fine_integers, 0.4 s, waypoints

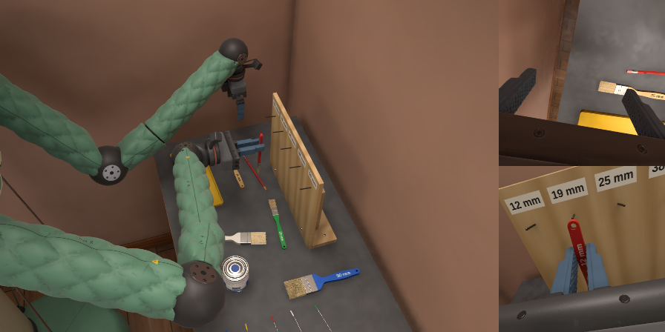R 829 29 220, 100 -1 -6, -1 -100 -1, 13. L 835 300 140, 0 0 -100, 0 -100 0, 110. Camera 541 -823 1180, 19 62 -76, 95 -30 -1
82890,2939,22025,-22856,189,-21492,1264,83472,29996,14050,-31394,4,28,11000

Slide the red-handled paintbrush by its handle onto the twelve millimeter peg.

83788,7789,22000,-22808,5,-21591,11,83468,30157,14012,-31404,-6,14,11000
